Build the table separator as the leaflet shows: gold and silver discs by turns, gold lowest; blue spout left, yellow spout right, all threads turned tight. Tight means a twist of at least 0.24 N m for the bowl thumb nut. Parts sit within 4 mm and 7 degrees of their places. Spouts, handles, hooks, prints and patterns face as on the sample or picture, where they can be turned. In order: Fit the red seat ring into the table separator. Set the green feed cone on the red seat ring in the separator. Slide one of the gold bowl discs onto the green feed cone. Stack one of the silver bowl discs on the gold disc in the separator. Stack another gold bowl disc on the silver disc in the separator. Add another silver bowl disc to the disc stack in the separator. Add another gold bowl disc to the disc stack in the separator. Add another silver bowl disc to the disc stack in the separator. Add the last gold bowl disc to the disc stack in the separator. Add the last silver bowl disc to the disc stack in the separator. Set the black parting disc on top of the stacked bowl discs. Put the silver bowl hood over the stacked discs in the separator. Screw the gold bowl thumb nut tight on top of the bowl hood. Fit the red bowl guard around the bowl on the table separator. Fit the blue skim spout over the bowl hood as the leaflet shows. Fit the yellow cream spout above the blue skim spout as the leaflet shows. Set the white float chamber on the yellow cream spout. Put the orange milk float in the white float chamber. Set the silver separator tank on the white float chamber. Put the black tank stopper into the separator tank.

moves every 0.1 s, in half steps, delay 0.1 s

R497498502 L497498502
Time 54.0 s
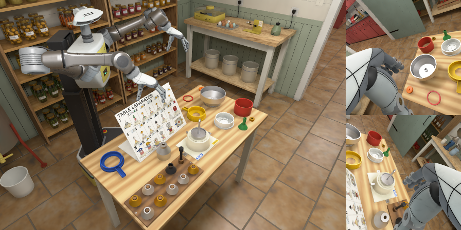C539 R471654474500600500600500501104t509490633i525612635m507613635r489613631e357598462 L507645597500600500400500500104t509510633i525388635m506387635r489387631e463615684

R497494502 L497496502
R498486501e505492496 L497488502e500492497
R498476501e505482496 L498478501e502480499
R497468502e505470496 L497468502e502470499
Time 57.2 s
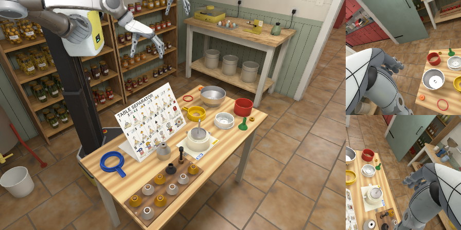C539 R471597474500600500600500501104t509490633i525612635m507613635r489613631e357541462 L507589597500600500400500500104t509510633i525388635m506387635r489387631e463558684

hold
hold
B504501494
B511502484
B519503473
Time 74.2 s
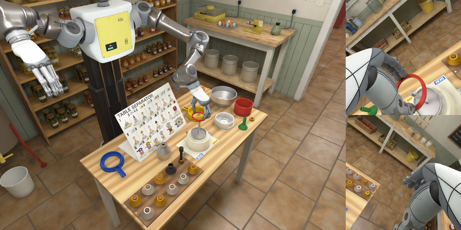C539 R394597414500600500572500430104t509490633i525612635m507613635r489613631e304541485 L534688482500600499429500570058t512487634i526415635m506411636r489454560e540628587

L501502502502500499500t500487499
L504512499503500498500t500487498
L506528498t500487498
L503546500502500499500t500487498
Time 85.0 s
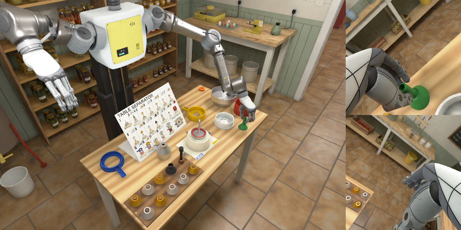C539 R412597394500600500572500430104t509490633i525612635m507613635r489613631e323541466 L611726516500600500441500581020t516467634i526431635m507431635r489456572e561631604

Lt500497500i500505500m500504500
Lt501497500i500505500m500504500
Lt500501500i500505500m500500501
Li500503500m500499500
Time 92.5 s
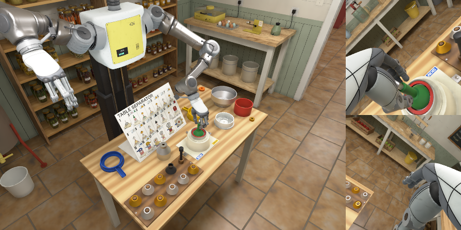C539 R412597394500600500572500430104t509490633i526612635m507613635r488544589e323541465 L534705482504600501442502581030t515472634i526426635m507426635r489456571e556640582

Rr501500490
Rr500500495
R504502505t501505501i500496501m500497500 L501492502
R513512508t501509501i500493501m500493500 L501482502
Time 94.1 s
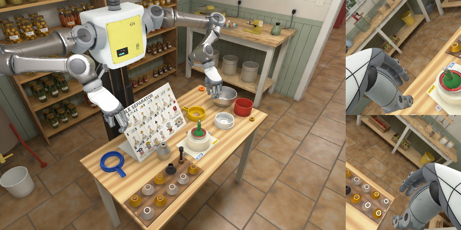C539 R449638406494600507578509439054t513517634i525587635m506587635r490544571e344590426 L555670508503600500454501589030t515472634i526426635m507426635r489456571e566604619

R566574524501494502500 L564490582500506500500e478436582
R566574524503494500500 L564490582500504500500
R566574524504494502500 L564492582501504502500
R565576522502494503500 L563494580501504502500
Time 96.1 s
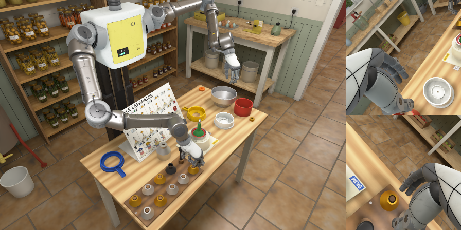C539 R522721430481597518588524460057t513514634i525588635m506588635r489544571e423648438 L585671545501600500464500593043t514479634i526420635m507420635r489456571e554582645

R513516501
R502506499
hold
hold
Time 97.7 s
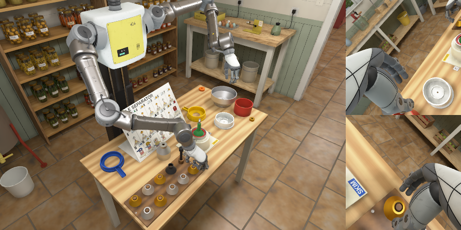C539 R525729431481597518589524460057t513514634i525588635m506588635r489544571e426650441 L585671545501600500464500593043t514479634i526420635m507420635r489456571e554582645

R498532501
R498520501t500502500i500498500m500499500
R497510500t501505500i500495500m500496500
Rt501505500
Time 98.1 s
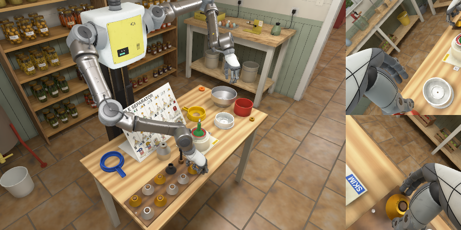C539 R525735431481597518589524460054t513516634i525586635m506587635r489544571e428652443 L585671545501600500464500593043t514479634i526420635m507420635r489456571e554582645

Rt501504500i500495500m500496500
R497498502t501504500i500495500m500496500
Ri500495500m500496500
Rt500499500i500495500m500501500
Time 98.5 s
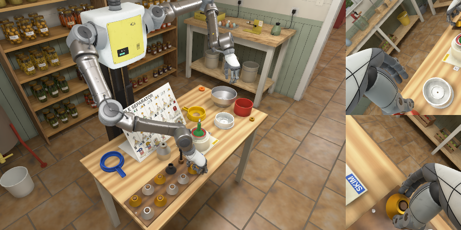C539 R525735431482597518589524460045t513519634i525580635m506582635r489544571e428652443 L585671545501600500464500593043t514479634i526420635m507420635r489456571e554582645

Rt500502500i500499500m501500500
Rt500506500i500499500m500498500r500500498
Rr500500497
Rt501507499i500498499m500497499r500500497
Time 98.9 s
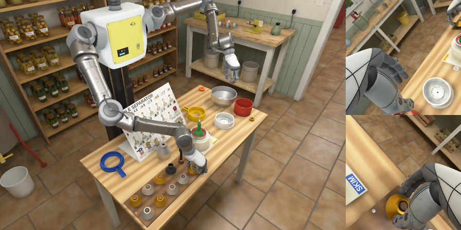C539 R525735431482597518589524460044t514520634i526579636m507582635r489544569e428652443 L585671545501600500464500593043t514479634i526420635m507420635r489456571e554582645

Ri500497499m500497499r500500497
Rt500507499r500500497
R497498500t500506499r500500497
R497486500t500506499r500501497
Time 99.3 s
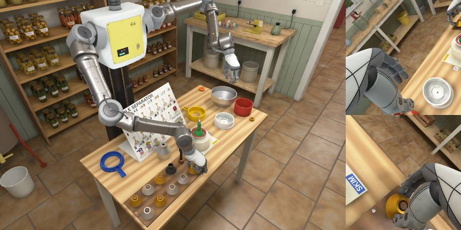C539 R525734431482597518589524460043t514521634i526578635m507581635r489544566e428652443 L585671545501600500464500593043t514479634i526420635m507420635r489456571e554582645

R497472500
R498458501500498500500t500504500m500497500
R498444504500496500500t500504500
R502426516502494499500t500504499i500498500
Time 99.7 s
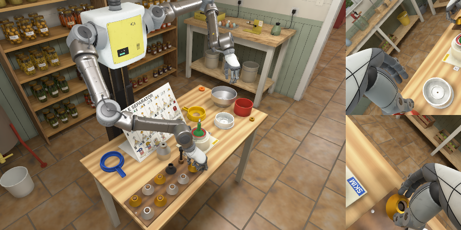C539 R525726431481597517589524462040t514523634i526577635m507581635r489545564e425649440 L585671545500600500464500593043t514479634i526420635m507420635r489456571e554582645

R503412532503490498500t500504499m500496499 L496498501
R507410551503488498500t500504499m500495499e498468477
R512414565503490498500t499504500e508470484
R515422575503490498500t499505500e517478493
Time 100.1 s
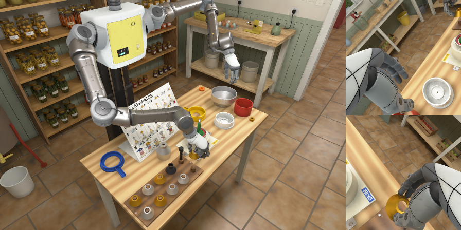C539 R527708441483597517592522468039t514523634i526576635m507581635r489545564e424643435 L585671545501600500464500593043t514479634i526420635m507420635r489456571e554582645

R516430580503492498500t499505499m500496499e523482498
R518434586503492498500t500506499e531486505
R518438590504492499500t500506499i499498500
R518442593504492499500t499506499
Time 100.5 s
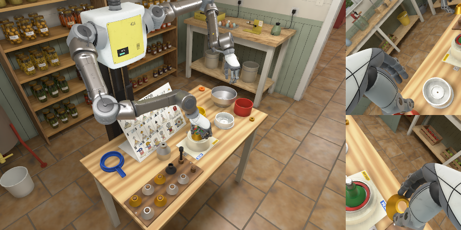C539 R531693459483597518594521474039t514523634i526576635m507580635r489545564e429640435 L585671545501600500464500593043t514479634i526420635m507420635r489456571e554582645

R518448593503492498500t499506499
R517464592503490498500t499506499
R515482583503488498500t499506499i500499500
R509502553503488498500t499506499
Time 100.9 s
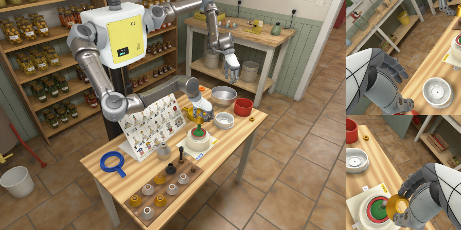C539 R536686479483597518596520482039t514523634i525576635m507580635r489545564e437640440 L585671545501600500464500593043t514479634i526420635m507420635r489456571e554582645

R503516525502490496500t499506499
R497516507t499506499
Rt499506499
Rt499506499
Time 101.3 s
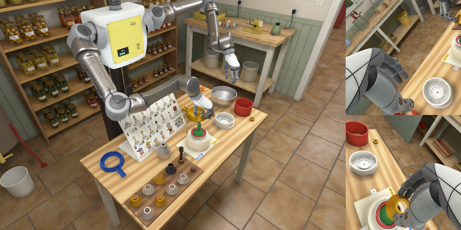C539 R536689482484597519597519486039t514523634i525576635m507580635r489545564e437642441 L585671545501600500464500593043t514479634i526420635m507420635r489456571e554582645

Rt499506499
Rt499506499
R498500501501500504500t498506499
R498506501499500508500t498506499
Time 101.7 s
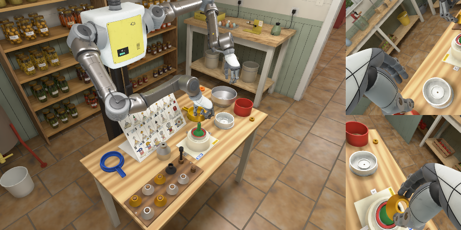C539 R536689482483597519597520486039t514523634i525576635m507580635r489545564e438642442 L585671545501600500464500593043t514479634i526420635m507420635r489456571e554582645

R500520500497500510500t498506499
R498538501497500507500t498506499
R498552501498500504500t498506499
R496556501t498506499
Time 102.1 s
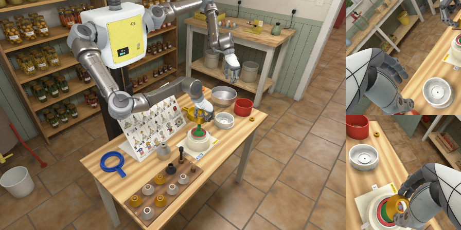C539 R537697483477596517596525486039t514523634i525576635m507580635r489545564e440644445 L585671545501600500464500593043t514479634i526420635m507420635r489456571e554582645

R497544500t498506499
R497532500t498506499
R496532501t498506499e503508508
R496536501t498506499
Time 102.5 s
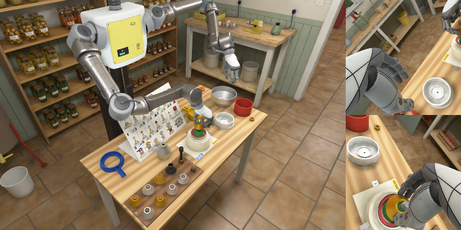C539 R536706483477596517596526486039t514523634i525576635m507580635r489545564e439647447 L585671545501600500464500593043t514479634i526420635m507420635r489456571e554582645

R497536500t498506499
R498532501t498506499
R497524500t497506499
R497516500t498504499m500497499
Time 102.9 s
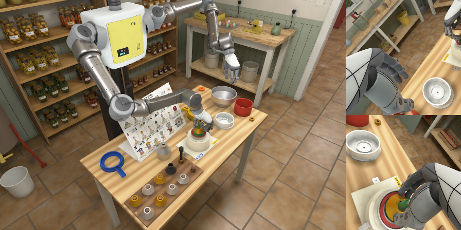C539 R537713483477596517596525486039t514523634i525576635m507580635r489545564e439650449 L585671545501600500464500593043t514479634i526420635m507420635r489456571e554582645

R497508500t499501500i500499500m500499500
Rt500500501i500501500m500501500
Rt500499500
R497506500i500502500m500502500
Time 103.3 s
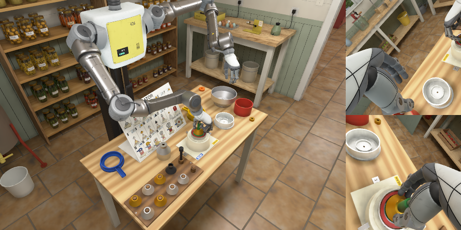C539 R537713483478596517596525486042t514521634i525576635m507581635r489545564e439650449 L584671545501600500464500593043t514479634i526420635m507420635r489456571e554582645

Ri500502500
Rt500498500i500504500m500503500
Rt499495500i500508500m500505500r500499502
Rt499495500m500503500r500499505
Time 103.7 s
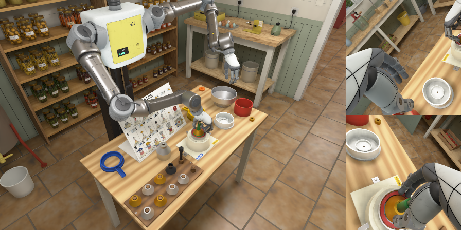C539 R537714483478596517596525486049t513518634i525581635m507585635r489545564e439650449 L585671545501600500464500593043t514479634i526420635m507420635r489456571e554582645

Rt499496500r500499506
R496498498
R494486499r500500503
R495474494t500501500
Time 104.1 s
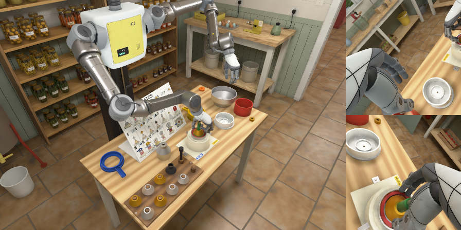C539 R536713483477596517596525486056t512513634i525585635m507586636r489544570e439650449 L585671545501600500464500593043t514479634i526420635m507420635r489456571e554582645

R492464481500502500500t500502500
R480466462t500501500i500502500m500501500
R470476438498502501500
R465488417498504501500
